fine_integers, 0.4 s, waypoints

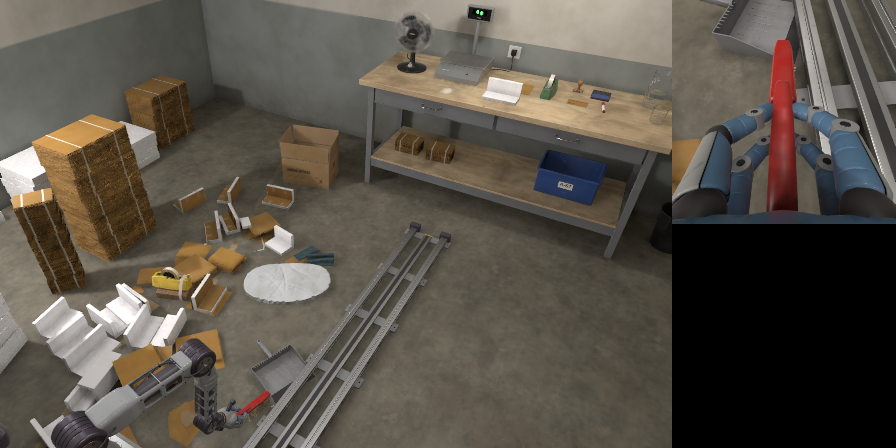R 188 -556 123, -6 -67 -74, -100 8 0, 15, tips 19 -16 146, 18 15 146, -18 4 145, -18 -5 146. Base. Camera -800 329 2169, 39 -69 -61, -87 -50 0
18806,-55557,12335,17143,-18517,6539,1503,1905,-1641,14597,1842,1462,14588,-1842,378,14539,-1842,-531,14557,0,0,0

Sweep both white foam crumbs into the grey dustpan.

18269,-54977,10014,15876,-19000,5935,0,1913,1259,13004,1542,-2736,11688,-1842,-3338,11530,-1842,3226,11630,-2,18,0
